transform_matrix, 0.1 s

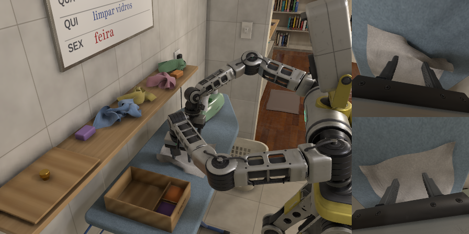R 537 -81 920, -1 14 -99, -100 0 0, 56. L 536 51 922, 1 -24 -97, 100 0 1, 56. Base. Camera 236 941 1653, 30 -81 -50, -94 -33 -2
right matrix: 0.002 -1.000 -0.005 0.537 -0.990 -0.003 0.140 -0.081 -0.140 0.005 -0.990 0.920; gripper: 0.056
left matrix: -0.002 1.000 0.008 0.536 0.970 0.004 -0.243 0.051 -0.243 0.007 -0.970 0.922; gripper: 0.056
base: 0.000 0.000 0.000

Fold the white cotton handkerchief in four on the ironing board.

right matrix: 0.008 -1.000 0.000 0.537 -0.990 -0.008 0.137 -0.082 -0.137 -0.001 -0.991 0.908
left matrix: -0.012 1.000 0.002 0.536 0.969 0.013 -0.247 0.050 -0.247 -0.001 -0.969 0.909
